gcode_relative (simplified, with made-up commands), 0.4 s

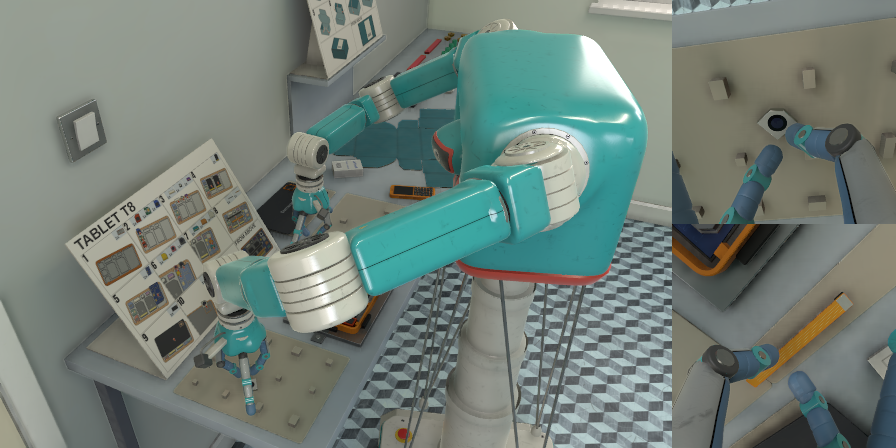R 422 -126 44, 0 0 -100, 96 -29 -1, 14, tips 0 -14 123, 96 0 109, 0 14 123, -92 0 112. L 465 289 39, -1 0 -100, 93 37 -1, 8, tips 0 11 123, 96 0 108, 0 -11 123, -96 0 108. Base. Camera 195 958 837, 13 -81 -57, -99 -15 -1

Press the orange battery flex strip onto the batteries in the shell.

T1 G91 G1 X2.0 Y1.8 Z-5.4 A0.0 B0.0 C0.2 S14.6
T2 G91 G1 X0.3 Y-0.3 Z-0.7 A0.0 B0.0 C0.0 S8.6
